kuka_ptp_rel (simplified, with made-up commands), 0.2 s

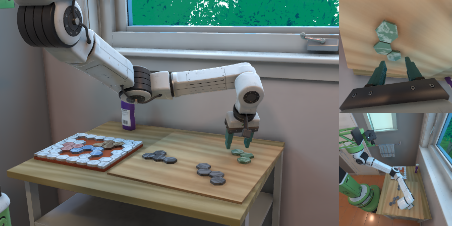R joints 10 55 73 78 -25 -101 -96, 755 -385 44, 42 16 -89, -35 94 0, 52. Torso joints 374. Base. Camera -499 -452 496, 94 22 -27, 22 -98 -2

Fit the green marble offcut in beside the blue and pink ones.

PTP_REL {A1 0.35, A2 0.03, A3 -0.15, A4 -0.46, A5 0.05, A6 0.18, A7 0.03}
